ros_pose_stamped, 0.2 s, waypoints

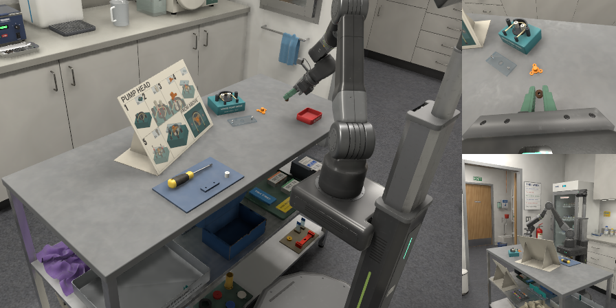R 556 -297 101, 61 26 -75, 38 -92 0, 14. Base. Camera -496 1096 901, 59 -60 -54, -68 -73 6
pose: {position: {x: 0.5562, y: -0.2969, z: 0.1006}, orientation: {x: -0.918, y: -0.182, z: -0.346, w: 0.071}}
gripper: {position: 0.0144}
base: {forward: 0.0000, left: 0.0000, turn_left: 0.000}

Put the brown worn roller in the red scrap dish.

pose: {position: {x: 0.5082, y: -0.3376, z: 0.0909}, orientation: {x: -0.926, y: -0.143, z: -0.346, w: 0.053}}
gripper: {position: 0.0000}
